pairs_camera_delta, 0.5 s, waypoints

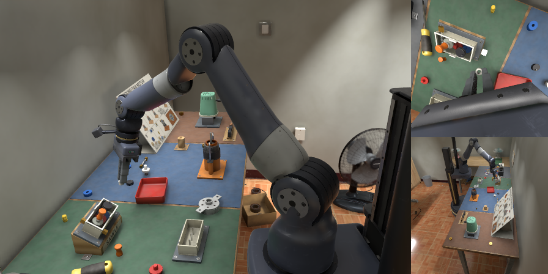R -254 123 1036, -18 94 29, -47 -34 81, 15. Base. Camera 668, -5 -91 -40

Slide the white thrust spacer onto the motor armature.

position x=+133 y=-91 z=+120 rotation rx=-0.2 ry=-3.3 rz=-2.1 grip=-14 | base forward=+0 left=+0 turn_left=+0.0
